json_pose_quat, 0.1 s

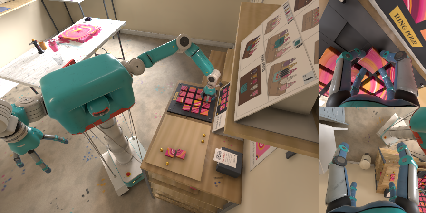R 342 -242 1268, 0 1 -100, 0 100 1, 126, tips 0 -73 123, 72 0 123, 0 72 123, -72 0 123. L 276 699 881, -1 1 -100, 81 58 0, 47, tips 0 31 123, 31 0 123, 0 -30 123, -30 0 122. Base. Camera 775 -26 1781, -55 33 -76, 56 83 -4
{"right": {"position": [0.342, -0.242, 1.268], "rotation": [0.002, 0.000, -1.000, -0.005], "gripper": 0.126, "thumb": [0.000, -0.073, 0.123], "index": [0.072, 0.000, 0.123], "middle": [0.000, 0.072, 0.123], "ring": [-0.072, 0.000, 0.123]}, "left": {"position": [0.276, 0.699, 0.881], "rotation": [0.004, -0.456, -0.890, -0.002], "gripper": 0.047, "thumb": [0.000, 0.031, 0.123], "index": [0.031, 0.000, 0.123], "middle": [0.000, -0.030, 0.123], "ring": [-0.030, 0.000, 0.122]}, "base": [0.000, 0.000, 0.000]}

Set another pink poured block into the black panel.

{"left": {"position": [0.277, 0.699, 0.884], "gripper": 0.051, "thumb": [0.000, 0.032, 0.123], "index": [0.032, 0.000, 0.123], "middle": [0.000, -0.031, 0.123], "ring": [-0.031, 0.000, 0.122]}}
